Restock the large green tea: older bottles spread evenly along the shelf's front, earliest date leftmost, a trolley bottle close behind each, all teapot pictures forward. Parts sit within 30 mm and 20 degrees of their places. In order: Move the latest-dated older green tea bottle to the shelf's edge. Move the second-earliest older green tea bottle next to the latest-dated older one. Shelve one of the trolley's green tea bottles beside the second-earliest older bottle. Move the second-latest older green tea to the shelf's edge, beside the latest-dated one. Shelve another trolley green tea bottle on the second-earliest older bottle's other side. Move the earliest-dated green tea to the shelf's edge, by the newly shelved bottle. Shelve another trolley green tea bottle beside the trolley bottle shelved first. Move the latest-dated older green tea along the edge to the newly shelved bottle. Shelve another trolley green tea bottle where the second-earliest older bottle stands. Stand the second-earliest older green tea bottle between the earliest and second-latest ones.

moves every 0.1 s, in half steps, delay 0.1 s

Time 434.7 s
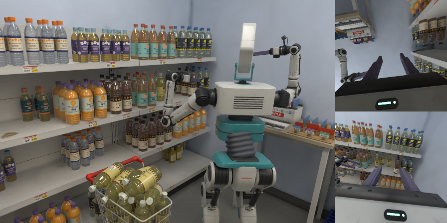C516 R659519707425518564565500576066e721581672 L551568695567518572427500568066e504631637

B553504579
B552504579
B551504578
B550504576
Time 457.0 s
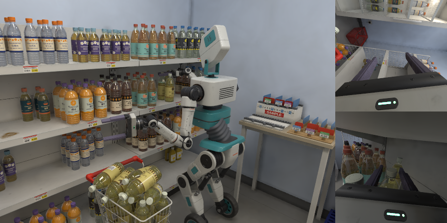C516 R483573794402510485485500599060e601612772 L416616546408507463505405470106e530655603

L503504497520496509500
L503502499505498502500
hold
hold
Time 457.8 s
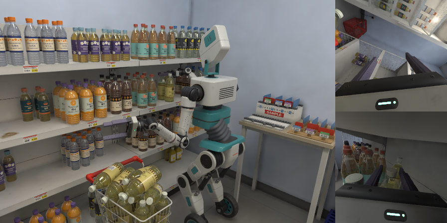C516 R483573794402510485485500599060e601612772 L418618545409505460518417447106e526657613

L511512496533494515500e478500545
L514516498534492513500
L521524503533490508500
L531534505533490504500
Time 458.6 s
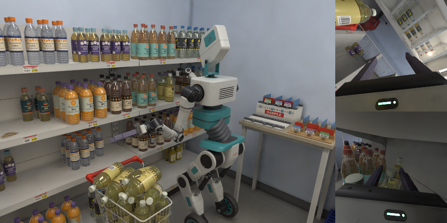C516 R483573794402510485485500599060e601612772 L429630547414518452537457418106e520656634

L544546513535490496500e487488543
L544546513535490496500e487488538
L545548516535486496500
L549550518534484493500
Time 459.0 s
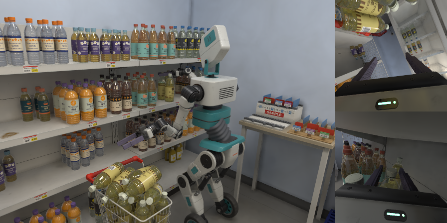C516 R483573794402510485485500599060e601612772 L439641550419533451544479413106e518654644

L553552524531484490500
L556556527530482487500
L559558529529480484500
L559556529529480484500e493480541
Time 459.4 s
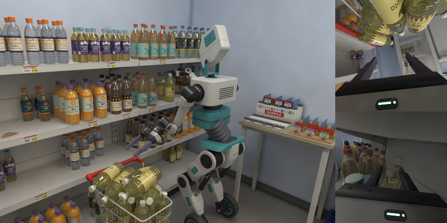C516 R483573794402510485485500599060e601612772 L452653556429551451555496416106e518650653

L559556529529480484500e490480537
L560558532529480484500e491482531
L560556532529482484500e493484525
L559554531528482486500e493484521
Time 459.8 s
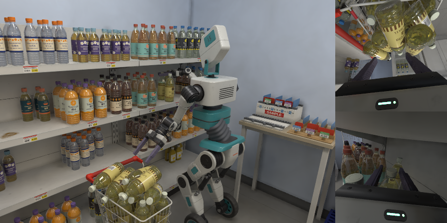C516 R483573794402510485485500599060e601612772 L465665563443568454567506426106e517646662

L553550528525482487500
L544540524521486488500
L527524514512492492500
L510512507506496496500
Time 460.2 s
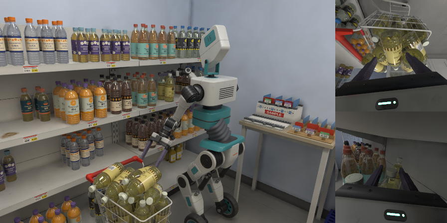C516 R483573794402510485485500599060e601612772 L476675568455580461576512436106e516643665

L503504503
L500500500
hold
hold
L498504499499500506500
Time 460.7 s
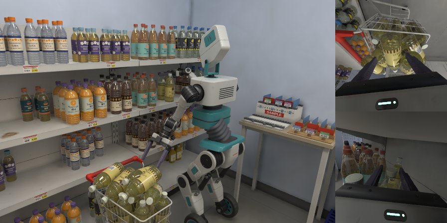C516 R483573794402510485485500599060e601612772 L477676569456581462577512437106e515643666

L497510497498500514500
L495518496494500524500
L494522493492498527500e531492525
L493522490495498522500e500490515
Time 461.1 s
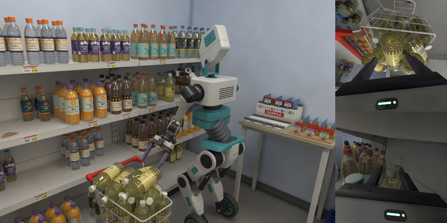C516 R483573794402510485485500599060e601612772 L476679568446574460575520437106e521643668

L487522490497498512500e490496502
L483520488498500504500e492502494
L482520487e490504489
L482522486500500500500e489506486
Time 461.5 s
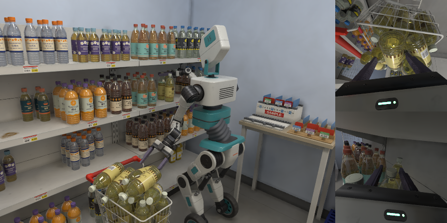C516 R483573794402510485485500599060e601612772 L473684566440568458573525437105e520642669

L481524483
L481524485
L482520487
L483518488
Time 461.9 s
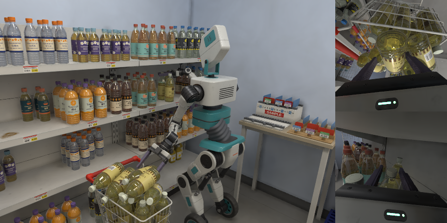C516 R483573794402510485485500599060e601612772 L469689563440568458573525437106e518644666

L485518489
L488512492
L495504498
L497500497500498500460
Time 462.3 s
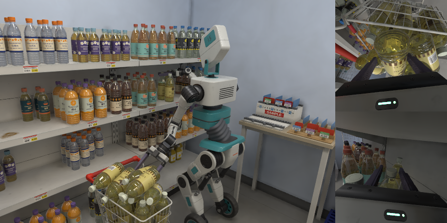C516 R483573794402509485485500599060e601612772 L466692561440569459573526436106e516645663

L498500495500498500460
L498500495500498500460
L495498496499498502460
L484494502498498504460
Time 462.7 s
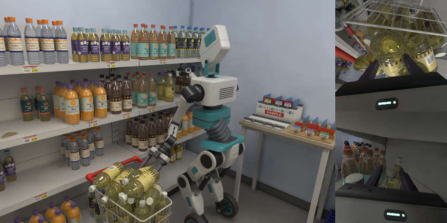C516 R483573793402509485485500599060e601612772 L468693561441569459573525437080e517646663

L486494498499498502490
L487494499499500502490
L487494499499500502490
hold
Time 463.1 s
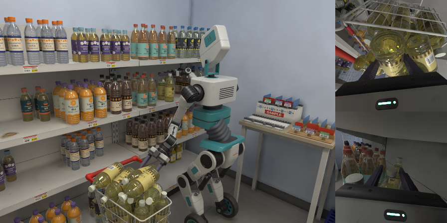C516 R483573794402509485485500599060e601612772 L468693561441569459573525437079e517645663

hold
hold
hold
L486492498498500504500
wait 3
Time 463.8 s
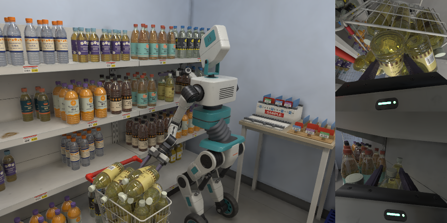C516 R483573794402509485485500599060e601612772 L467693561441569459574525437079e517645663

hold
L483486499
L480478500
L475464502
